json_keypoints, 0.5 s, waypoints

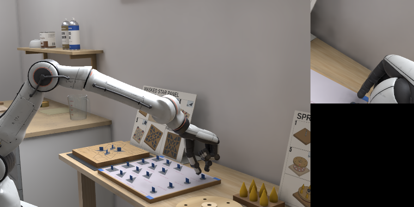R 595 -500 54, 10 -4 -99, 89 -44 11, 4, tips 22 49 177, 23 85 178, 9 62 105, -14 57 94, -30 55 85. Base. Camera -714 -1311 563, 78 61 -17, 61 -79 -3
{"arm": {"points": [582.3, -494.4, 172.9, 584.1, -494.5, 52.3, 605.2, -504.8, 55.0], "thumb": [21.5, 48.6, 176.9], "index": [22.6, 84.8, 178.3], "middle": [9.2, 62.3, 105.4], "ring": [-14.3, 57.4, 93.9], "little": [-30.1, 55.2, 84.7]}, "base": [0.0, 0.0, 0.000]}

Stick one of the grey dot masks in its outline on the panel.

{"arm": {"points": [579.1, -497.0, 159.7, 582.4, -497.7, 39.3, 600.3, -506.5, 41.5], "thumb": [21.6, 58.0, 177.0], "index": [23.6, 75.1, 178.5], "middle": [9.0, 62.5, 105.0], "ring": [-14.3, 57.5, 93.4], "little": [-29.9, 55.7, 84.3]}}
